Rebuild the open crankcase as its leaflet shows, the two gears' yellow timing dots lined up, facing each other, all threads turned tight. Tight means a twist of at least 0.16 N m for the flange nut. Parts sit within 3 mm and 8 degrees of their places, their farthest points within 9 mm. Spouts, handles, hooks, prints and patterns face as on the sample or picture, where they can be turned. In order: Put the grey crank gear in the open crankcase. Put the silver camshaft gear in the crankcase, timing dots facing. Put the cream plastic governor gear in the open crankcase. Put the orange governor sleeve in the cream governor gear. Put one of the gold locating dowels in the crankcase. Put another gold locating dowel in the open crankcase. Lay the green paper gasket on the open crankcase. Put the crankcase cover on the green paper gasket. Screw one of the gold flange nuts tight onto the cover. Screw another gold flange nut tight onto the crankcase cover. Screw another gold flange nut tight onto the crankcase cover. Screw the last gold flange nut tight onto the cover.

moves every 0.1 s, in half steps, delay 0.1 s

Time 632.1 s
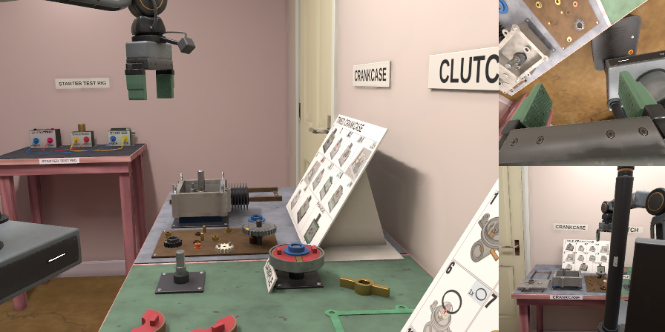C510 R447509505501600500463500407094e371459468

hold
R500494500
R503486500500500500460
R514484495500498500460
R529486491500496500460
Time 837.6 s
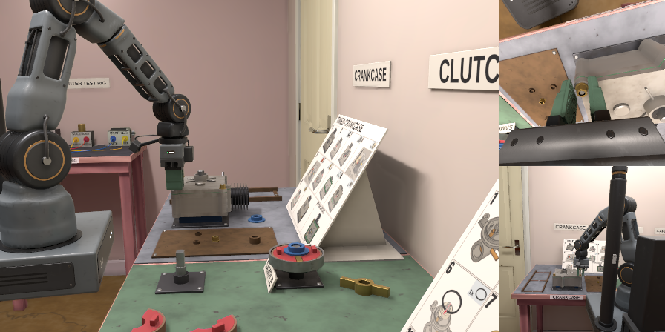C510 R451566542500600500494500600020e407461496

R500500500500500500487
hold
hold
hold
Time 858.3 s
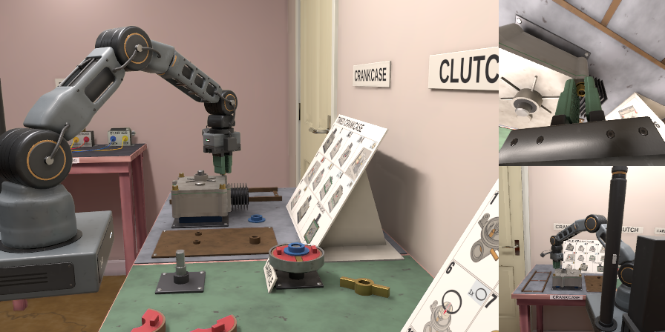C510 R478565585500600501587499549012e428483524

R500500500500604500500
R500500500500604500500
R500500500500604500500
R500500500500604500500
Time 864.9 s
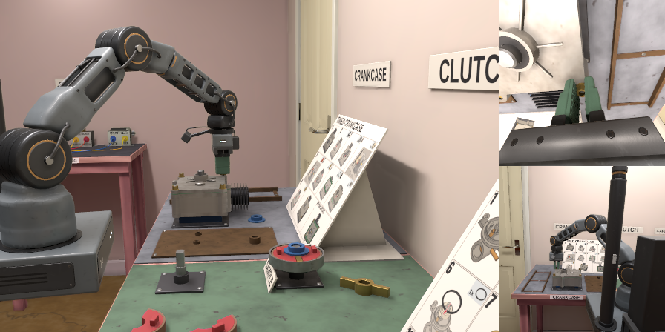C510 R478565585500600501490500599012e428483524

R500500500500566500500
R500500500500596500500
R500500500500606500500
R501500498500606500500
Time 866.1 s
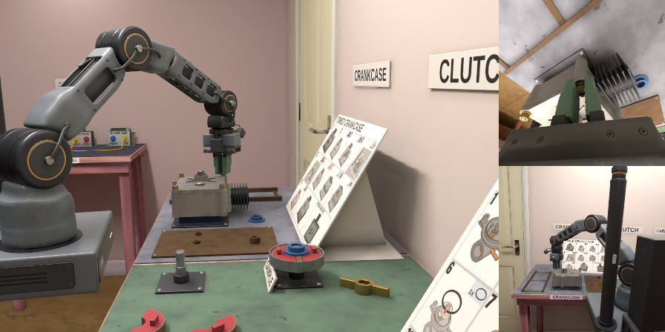C510 R478565585501600500585500448012e428483525

R498500499500604500500
R498500499500606500500
R498500499500606500500
R498500499500606500500
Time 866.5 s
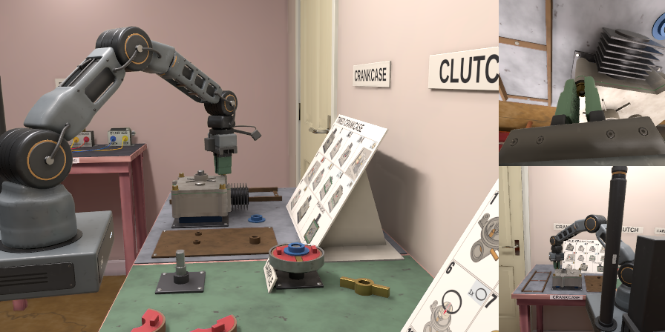C510 R478565585501600500513500401012e428483525

R497500500500606500500
R497500500500606500500
R497500500502606501500
R497500500500606500500
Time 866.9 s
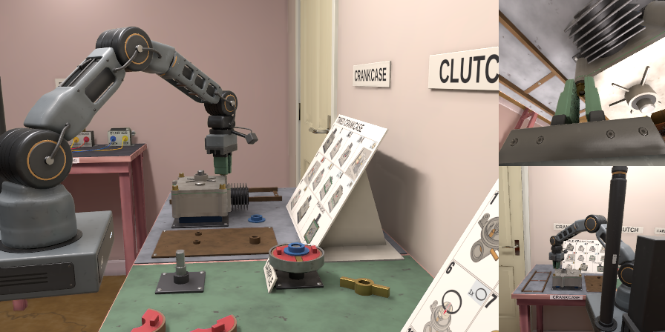C510 R478565585500600500445501417012e428483524

R499500502500604500500
R499500502500606500500
R499500502500606500500
R499500502500606500500
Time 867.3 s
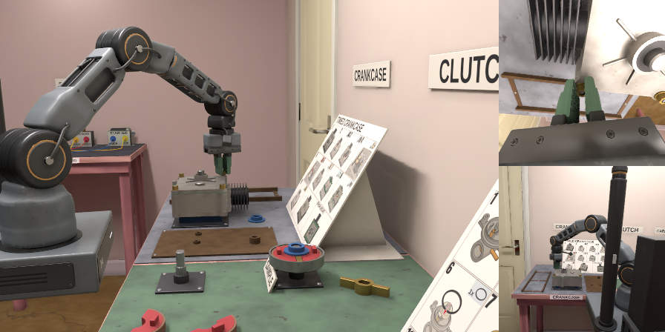C510 R478566585500600500402500482012e428483525

R500500500500606500500
R500500500500582500500
R500500500500540500500
hold
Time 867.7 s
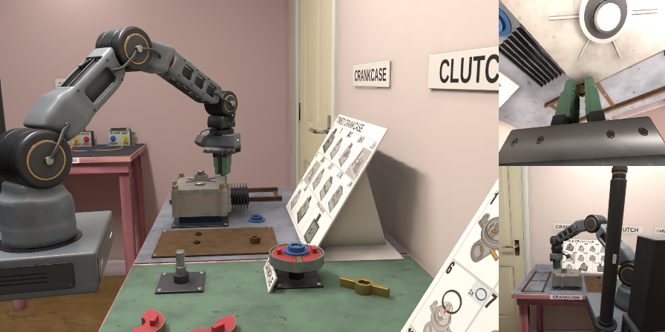C510 R478566585500600500408500538012e428483525

hold
R499500502500500500510
R499500502500500500508
hold
R500500500
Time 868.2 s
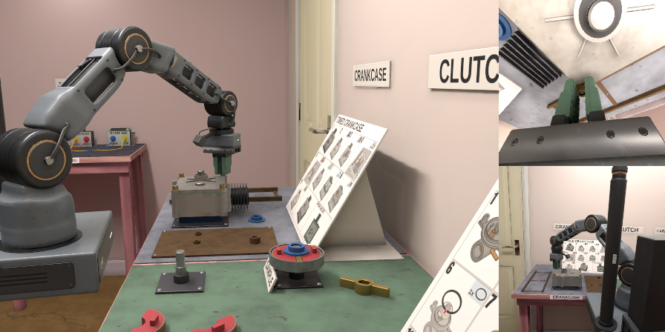C510 R478566585500600500408500538021e428483525

R501500498500492500500
R501500498500456500500
R500500500500416500500
R500500500500398500500
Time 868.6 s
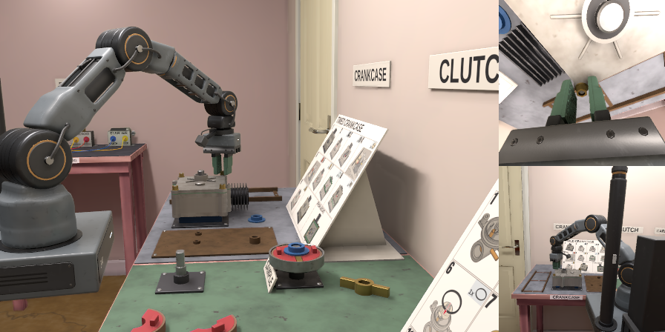C510 R478566585500600500401500516020e428483525

R500500500500394500500
R500500500500394500500
R500500500500394500500
R500498500502394501500
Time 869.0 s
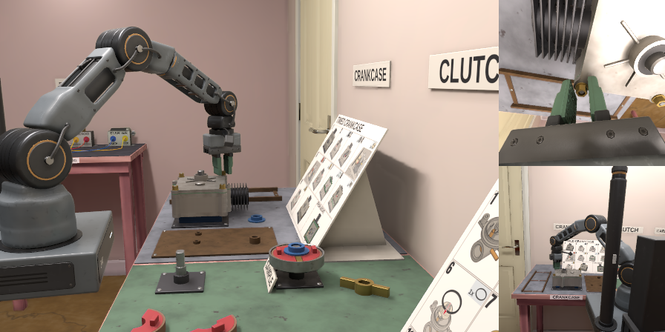C510 R478566585501600500427501432020e428483525

R500498500502396501500
R501500498500394500500
R500500500500394500500
R500500500500394500500
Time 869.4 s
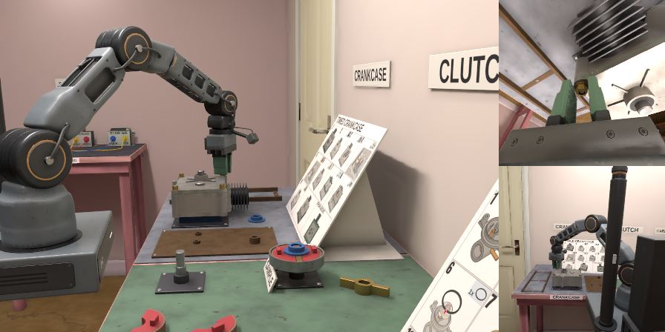C510 R478566585500600501488501401020e428483525

R500500500500394500500
R500500500500396500500
R500500500500396500500
R500500500500396500500
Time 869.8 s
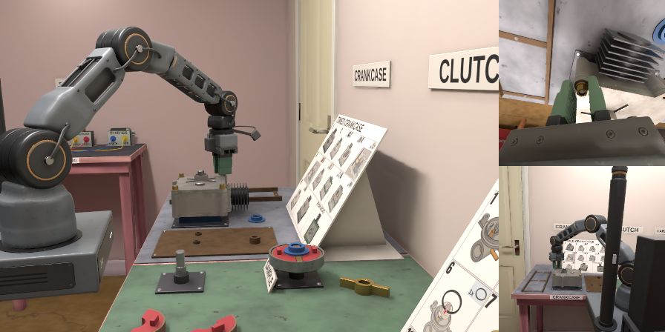C510 R478566585500600500563500422020e428483525

R500500500500394500500
R500500500500394500500
R500500500500396500500
R500500500500394500500
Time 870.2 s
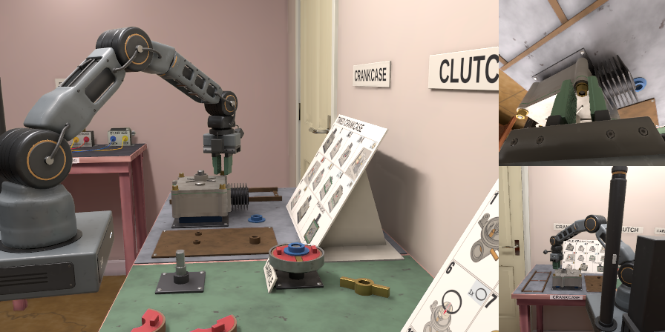C510 R478566585500600500600500502020e429484525

R501500498500394500500
R501500498500394500500
R498500499500396500500
R498500499500396500500
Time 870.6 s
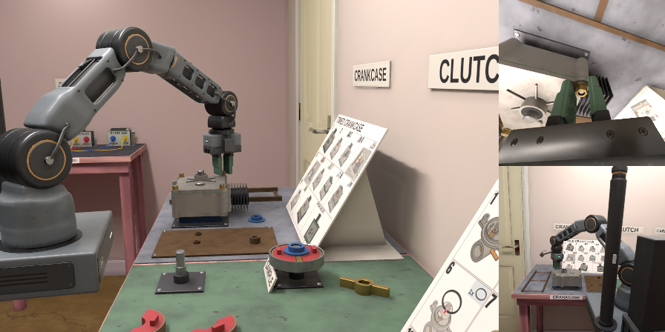C510 R478566585500600500575500566020e428483525

R500498500502394501500
R502498501502394501500
R500500500501404498500
R500500500501438498500
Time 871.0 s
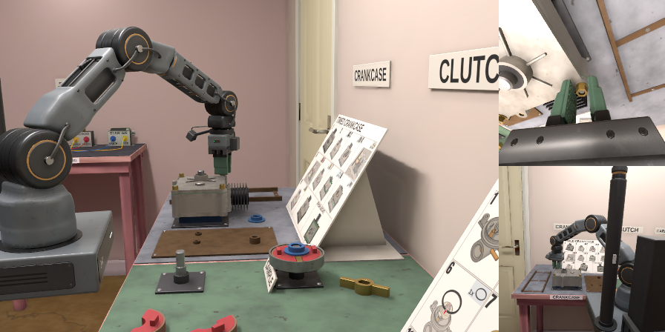C510 R478566585500600501497499600020e428483525

R500500500500478500500
hold
R500500500500500500487
hold
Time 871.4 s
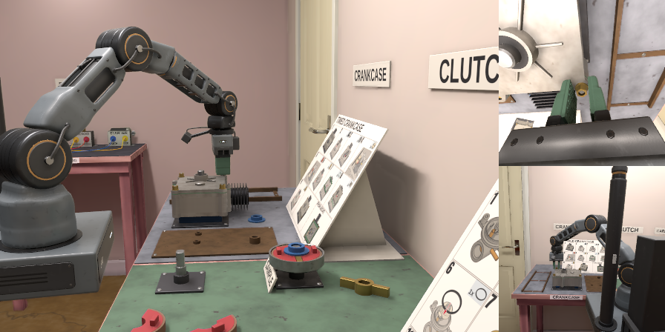C510 R478566585500600501486499599020e428483525

hold
hold
hold
hold
R500500500500508500500
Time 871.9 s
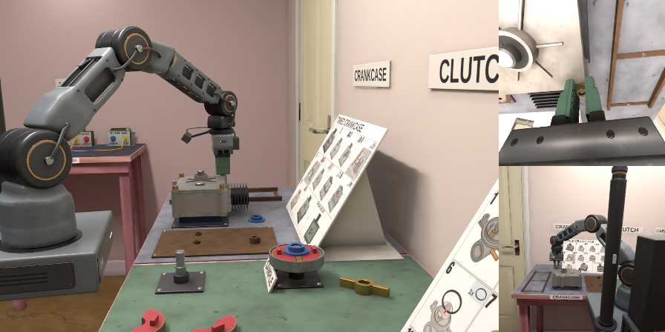C510 R478566585500600501487500599012e428483525

R500500500500546500500
R500500500500586500500
R500500500500602500500
R500500500500604500500
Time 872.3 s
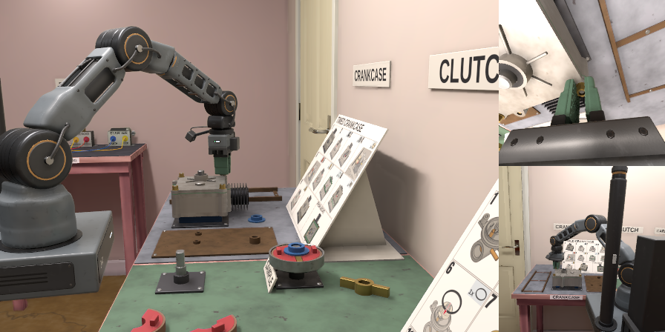C510 R478566585500600501539499592012e428483525

R500500500500606500500
R500500500500606500500
R500500500500604500500
R500500500500604500500
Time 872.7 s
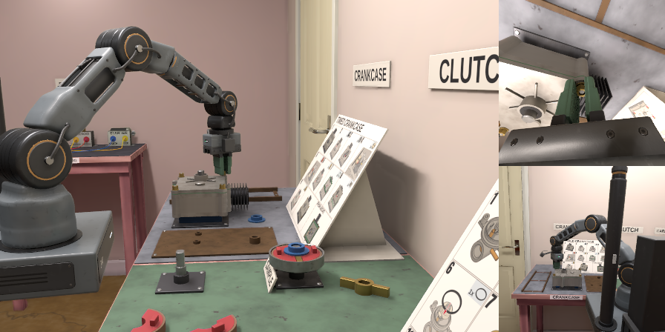C510 R478566585501600500594499535012e428483525

R500500500500606500500
R500500500500606500500
R500500500500604500500
R500500500500606500500
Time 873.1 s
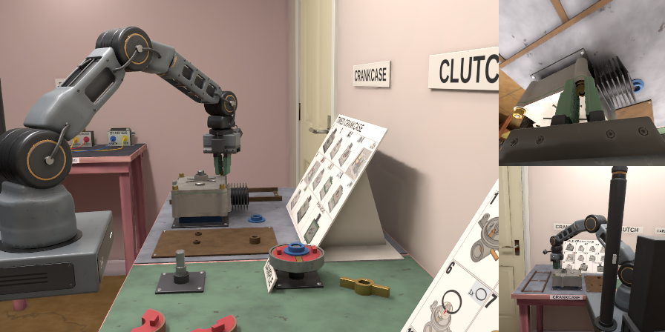C510 R478566585501600500590500457012e428483525

R500500500500606500500
R500500500500606500500
R500500500500606500500
R500500500500606500500
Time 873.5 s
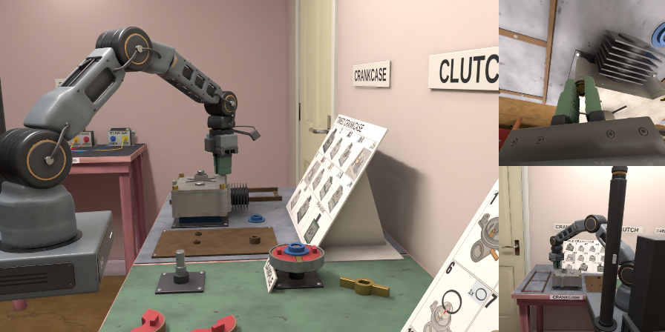C510 R478566585500600500531500405012e428483525

R500500500500604500500
R500500500500606500500
R500500500500606500500
R500500500500606500500
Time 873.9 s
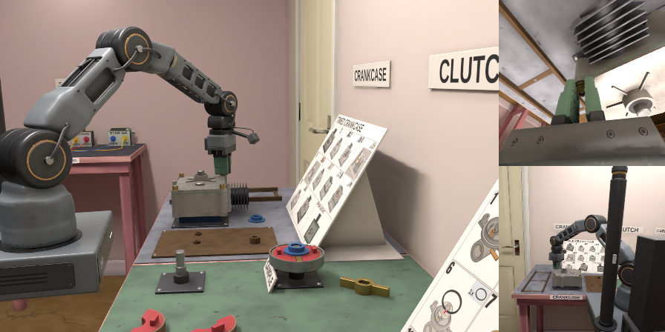C510 R478566585500600500453500412012e428483525

R500500500500604500500
R500500500500606500500
R500500500500606500500
R500500500500604500500
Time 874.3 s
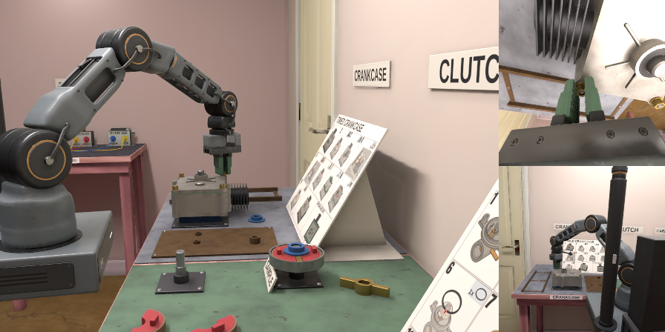C510 R478566585500600500404500473012e428483525

R500500500500604500500
R500500500500598500500
R500500500500562500500
R500500500500522500500
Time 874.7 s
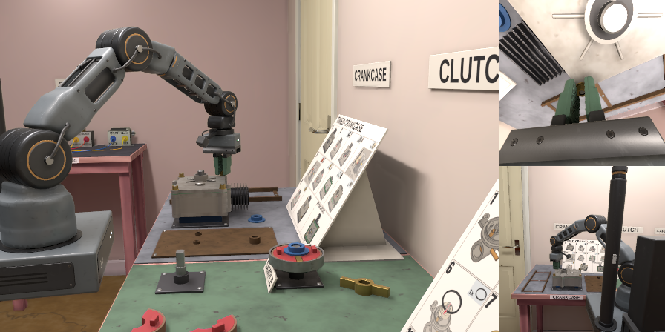C510 R478566585500600500407500537012e428483525

hold
hold
R500500500500500500510
R500500500500500500508
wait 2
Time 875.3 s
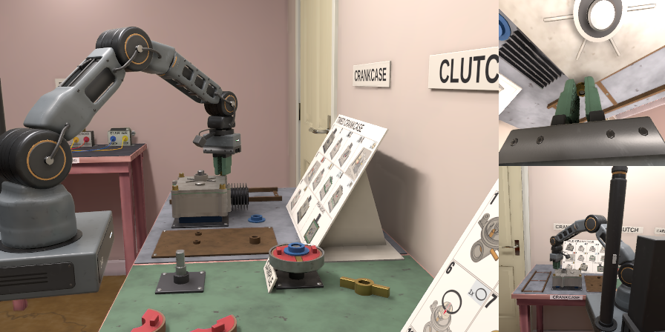C510 R478566585500600500408500539017e428483525

hold
hold
R500500500500492500500
R500500500500454500500
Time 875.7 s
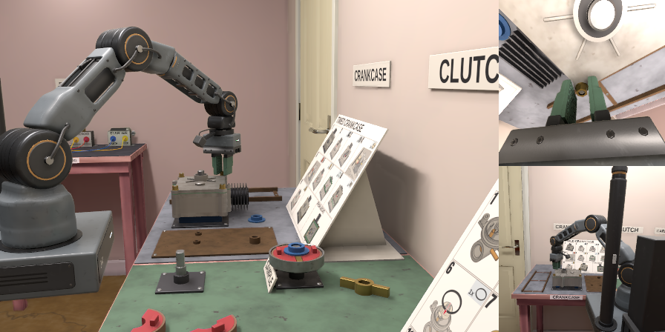C510 R478566585500600500407500538020e428483525

R500500500500416500500
R500500500500398500500
R500500500500396500500
R500500500500394500500
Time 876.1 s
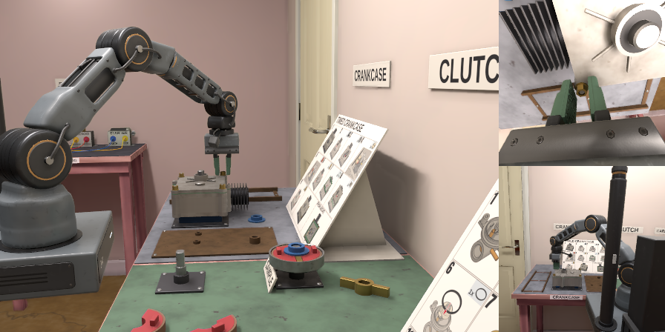C510 R478566585500600500403500476020e428483525

R500500500500394500500
R500500500500394500500
R500498500500394500500
R501498498500394500500
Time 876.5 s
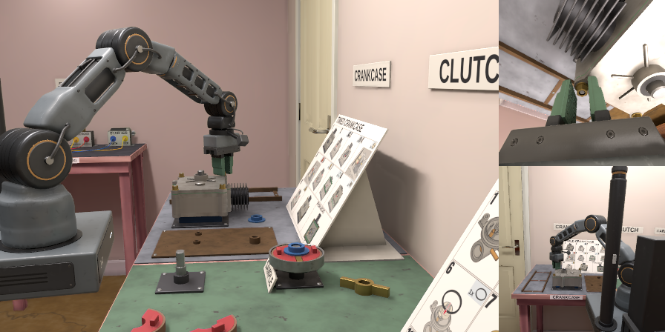C510 R478566585500600500449500414020e428483525

R501500498500394500500
R500500500500396500500
R500500500500394500500
R500500500500394500500
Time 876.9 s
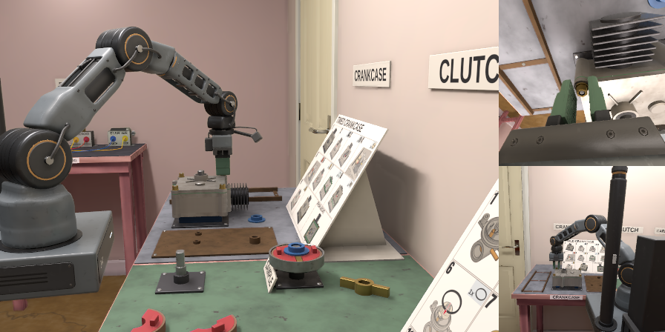C510 R478566585501600500537500407020e428483525

R500500500500394500500
R500500500500394500500
R498500499500394500500
R498500499500394500500
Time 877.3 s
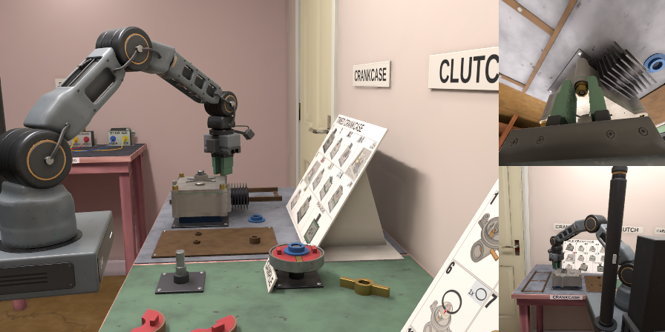C510 R478566585500600501588500453020e428483525

R500500500500394500500
R500500500500396500500
R500500500500394500500
R500500500500394500500
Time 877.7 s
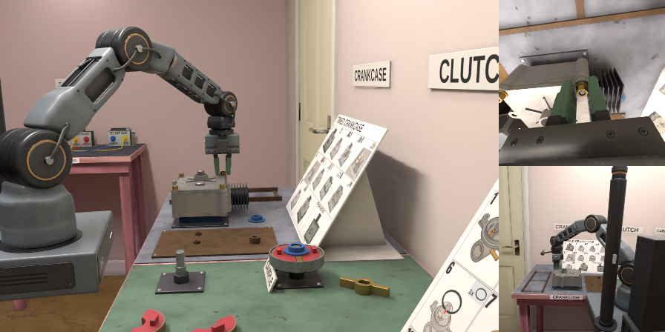C510 R478566585500600501591500541020e428483525

R500500500500394500500
R501500498500396500500
R501498498500396500500
R500498500500394500500
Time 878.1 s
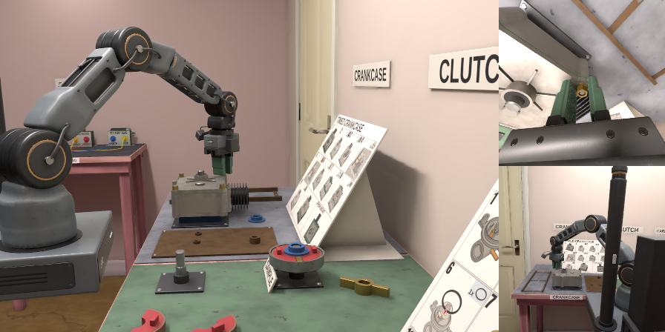C510 R478566585500600500543500590020e429483525

R500500500500402500500
R500500500500440500500
R500500500501480498500
hold
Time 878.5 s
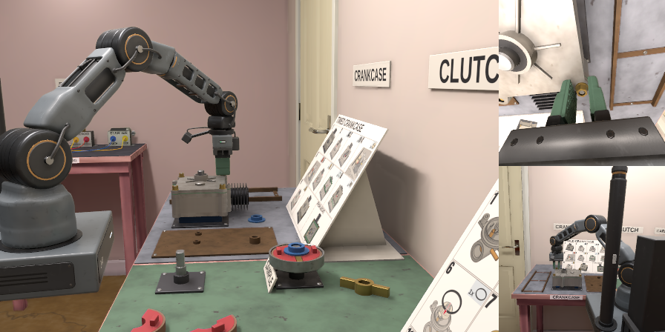C510 R478566585500600500487500599020e428483525

R500500500500500500487
hold
hold
hold
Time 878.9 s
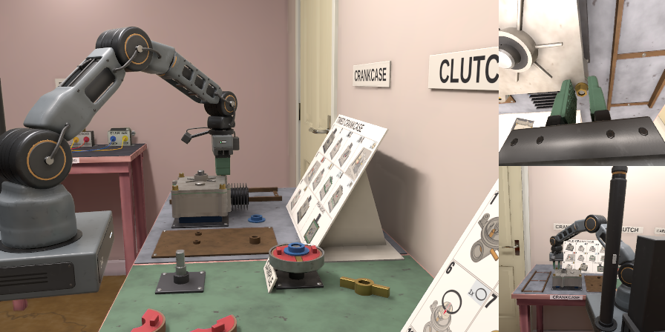C510 R478566585500600500487500599020e428483525

hold
hold
R500500500500508500500
R500500500500544500500
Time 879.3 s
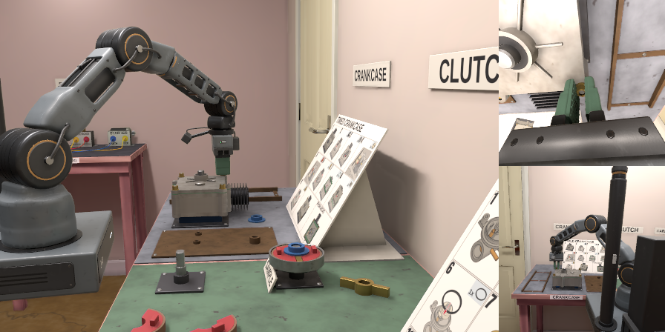C510 R478566585500600500489500599012e428483525

R500500500500584500500
R500500500500602500500
R500500500500606500500
R500500500500606500500
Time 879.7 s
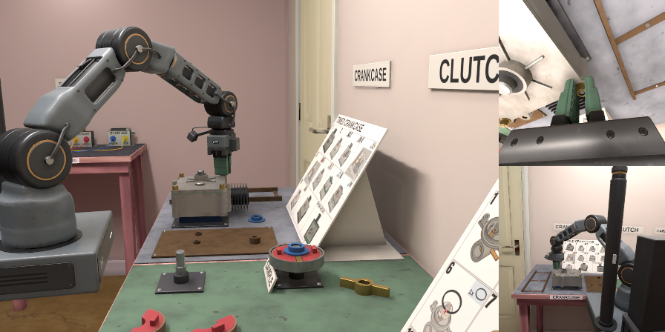C510 R478566585500600500557500582012e428483525

R500500500500606500500
R500500500500606500500
R500500500500606500500
R500500500500606500500
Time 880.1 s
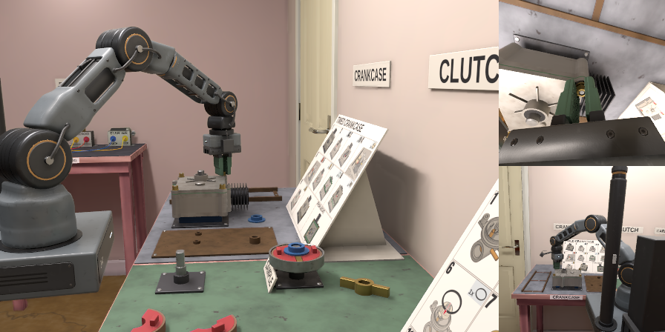C510 R478566585500600500599500516012e428483525

R500500500500606500500
R500500500500606500500
R500500500500606500500
R500500500500606500500
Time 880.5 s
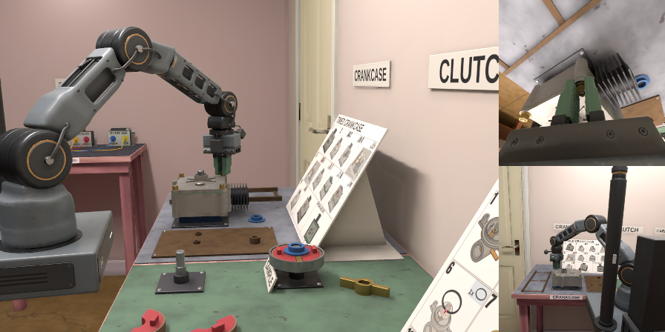C510 R478566585500600500586500448012e428483525

R500500500500606500500
R500500500500606500500
R500500500500606500500
R500500500500604500500
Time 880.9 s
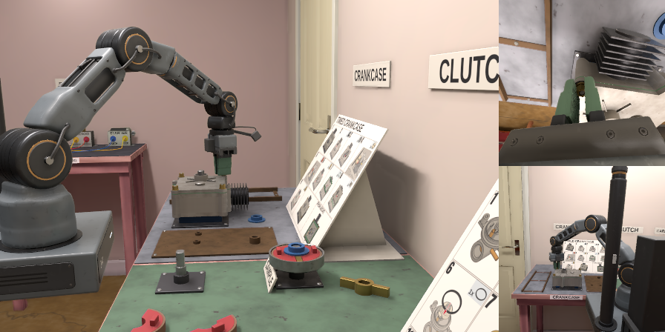C510 R478566585500600500512500401012e428483525

R500500500500604500500
R500500500500606500500
R500500500500608500500
R500500500500606500500
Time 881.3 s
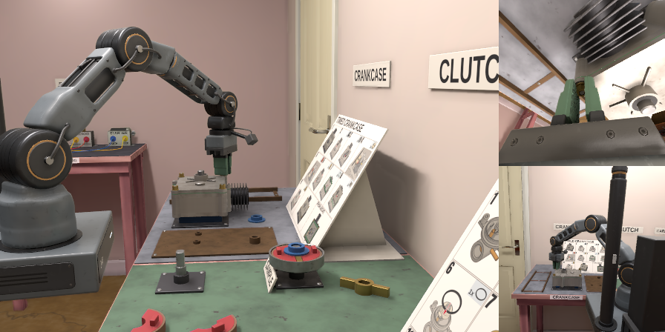C510 R478566585500600500436501423012e428483525

R500500500500604500500
R500500500500604500500
R500500500500606500500
R500500500500606500500
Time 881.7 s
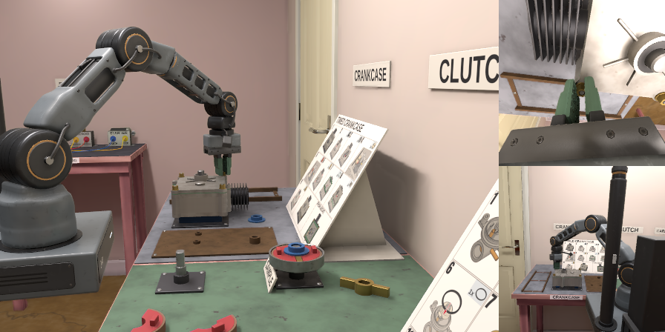C510 R478566585500600500402500482012e428483525

R500500500500600500500
R500500500500562500500
R500500500500522500500
hold
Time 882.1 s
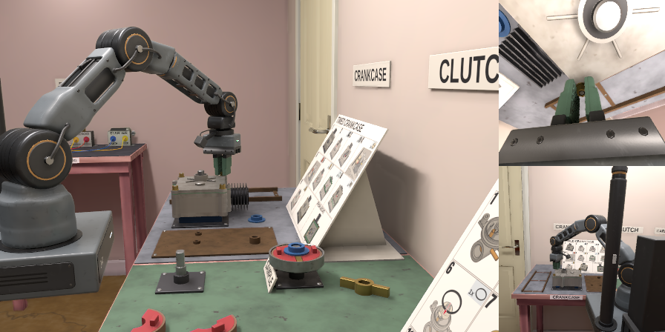C510 R478566585500600500408500538012e428483525

hold
R500500500500498500510
R500500500500498500508
hold
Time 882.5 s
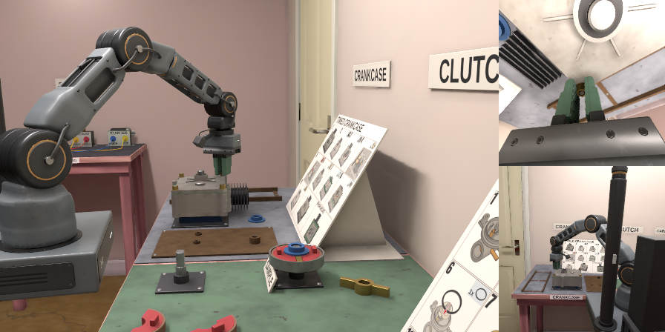C510 R478566585500600500408500538016e428483525

hold
R500500500500494500500
R500500500500456500500
R500500500500414500500
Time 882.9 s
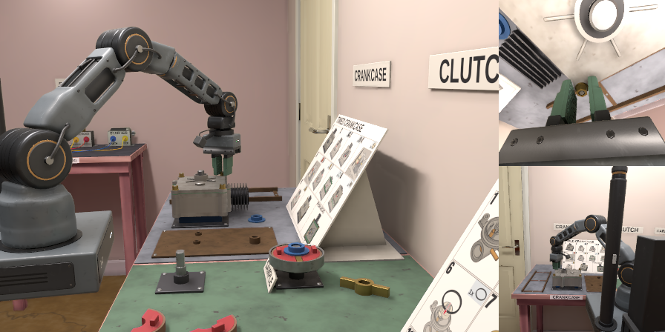C510 R478566585500600500405500532020e428484525

R500498500500398500500
R500498500500396500500
R500500500500394500500
R500500500500394500500
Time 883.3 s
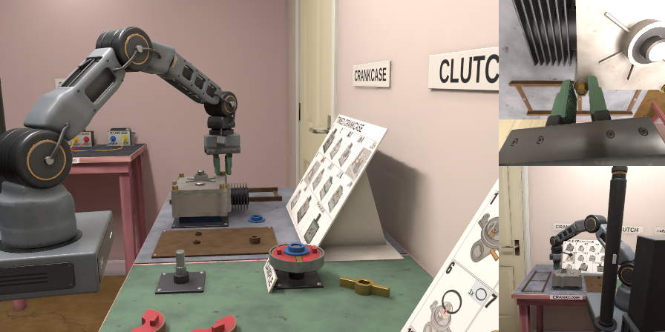C510 R478566585501600500414501448020e428483525

R501500498500394500500
R501500498500394500500
R500500500500394500500
R500500500500394500500
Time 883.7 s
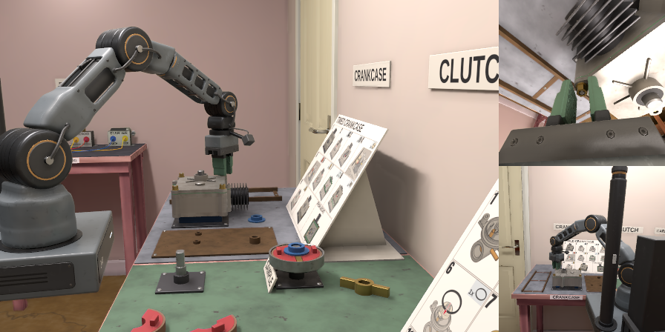C510 R478566585501600501468501405020e428483525

R500500500500394500500
R500500500500394500500
R500500500500396500500
R500500500500396500500
